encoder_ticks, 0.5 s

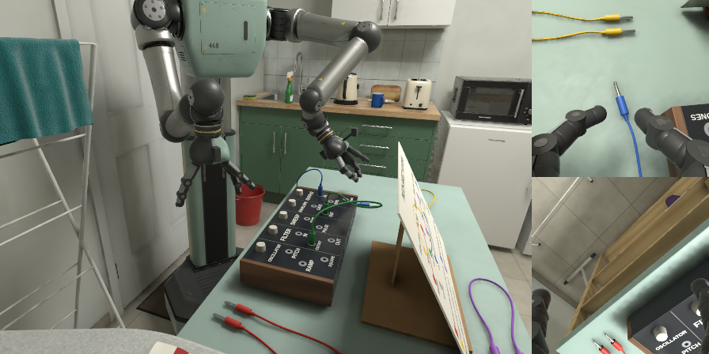R joints 19 -3 3 100 -8 -117 -85, 570 -234 952, 0 -1 -100, 0 100 -1, 126, tips 0 -76 145, 23 103 129, 0 74 147, -23 103 129. L joints 86 26 -133 110 -76 -58 -52, 543 274 903, 60 37 -71, 51 -86 -1, 25, tips 0 22 145, 23 -101 131, 0 -20 147, -23 -103 129. Torso joints 854. Base. Camera 1259 -476 1281, -81 46 -36, 49 87 1
2264,2019,2087,3181,1955,711,1080,126,0,-76,145,23,103,129,0,74,147,-23,103,129,3029,2343,539,3304,1178,1383,1460,25,0,22,145,23,-101,131,0,-20,147,-23,-103,129,854,0,0,2048

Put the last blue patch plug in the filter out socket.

2264,2019,2086,3180,1955,714,1081,126,0,-75,145,23,102,130,0,74,147,-23,102,130,2958,2376,588,3215,1285,1351,1303,25,0,22,145,23,-104,129,0,-20,147,-23,-103,129,855,0,0,2048
